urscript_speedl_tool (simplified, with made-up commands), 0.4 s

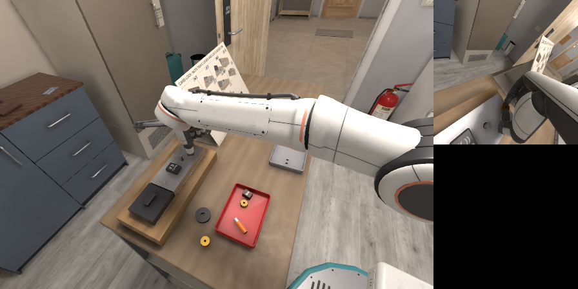R -124 503 501, 0 100 0, 0 0 100, 7, tips 21 47 154, 25 86 157, 9 64 89, -15 61 80, -31 59 72. Base. Camera 581, -5 70 71, 100 7 0

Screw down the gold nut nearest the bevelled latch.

speedl(in_tool([0.001, 0.001, -0.001, 0.00, 0.00, 0.00]), a=5)
rq_move(233)
set_thumb([-0.006, -0.017, 0.004])
set_index([-0.003, 0.022, 0.004])
set_middle([0.000, 0.000, 0.000])
set_ring([0.000, 0.000, 0.000])
set_little([0.000, 0.000, 0.000])
set_base([0.000, 0.000, 0.000])
